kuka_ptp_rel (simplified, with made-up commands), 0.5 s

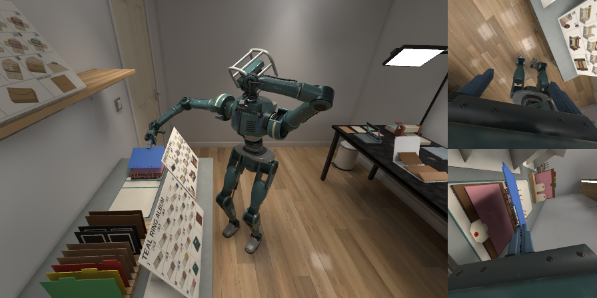R joints 73 80 -107 63 8 59 -25, 490 -505 964, 67 66 -35, 25 25 94, 0. L joints 152 42 -111 111 139 -97 64, 313 163 1269, 0 0 -100, 0 -100 0, 110. Torso joints 439. Base. Camera 1059 661 1649, -66 -57 -50, -66 75 2

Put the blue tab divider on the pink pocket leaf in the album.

R: PTP_REL {A1 -0.22, A2 -0.41, A3 0.04, A4 0.26, A5 -0.28, A6 -1.30, A7 0.44}
